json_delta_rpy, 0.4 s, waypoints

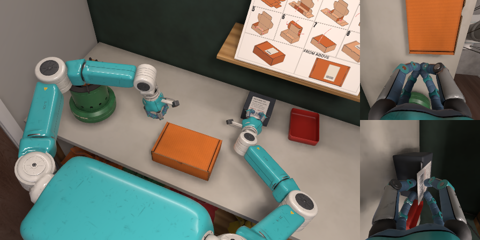R 687 -222 937, 94 0 -34, 24 -72 65, 26, tips 0 -20 123, 20 0 123, 0 20 123, -20 0 123. L 463 112 1036, 13 -13 -98, -71 -71 0, 3, tips 0 9 123, 7 0 122, 0 -8 123, -7 0 122. Base. Camera -163 -227 1945, 56 23 -80, 39 -92 1

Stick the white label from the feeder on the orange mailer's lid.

{"right": {"position": {"x": 1.6, "y": 0.4, "z": 0.0}, "rotation": {"roll": 0.0, "pitch": 0.0, "yaw": 0.1}, "thumb": {"thumb_x": 0.0, "thumb_y": -0.7, "thumb_z": 0.0}, "index": {"index_x": 0.1, "index_y": 0.0, "index_z": 0.0}, "middle": {"middle_x": 0.0, "middle_y": 0.1, "middle_z": 0.0}, "ring": {"ring_x": -0.1, "ring_y": 0.0, "ring_z": 0.0}}, "left": {"position": {"x": 0.0, "y": -0.1, "z": 0.2}, "thumb": {"thumb_x": 0.0, "thumb_y": 0.1, "thumb_z": 0.9}, "index": {"index_x": 1.1, "index_y": 0.0, "index_z": 1.0}, "middle": {"middle_x": 0.0, "middle_y": -0.2, "middle_z": 0.1}, "ring": {"ring_x": -1.1, "ring_y": 0.0, "ring_z": 1.0}}, "base": {"forward": 0.1, "left": 0.0, "turn_left": 0.0}}
